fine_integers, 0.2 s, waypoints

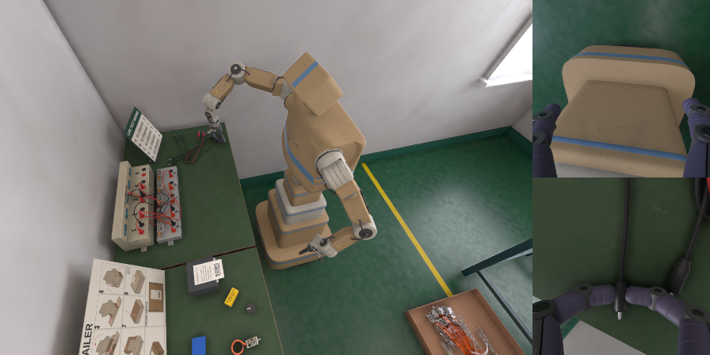R 425 -384 797, -4 -3 -100, 57 -82 0, 7, tips 0 -12 129, 0 11 129. L 26 314 501, -13 -23 -96, 99 7 -15, 126, tips 0 75 146, 0 -74 147. Base. Camera 458 757 1890, -18 -58 -80, -96 26 2
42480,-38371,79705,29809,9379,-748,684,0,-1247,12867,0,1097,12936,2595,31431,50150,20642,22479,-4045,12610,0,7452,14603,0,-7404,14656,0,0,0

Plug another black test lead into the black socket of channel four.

42379,-38382,79868,29819,9388,-791,0,0,-964,12767,0,420,12653,2594,31440,50143,20646,22485,-4039,12610,0,7454,14602,0,-7404,14655,4,-23,0
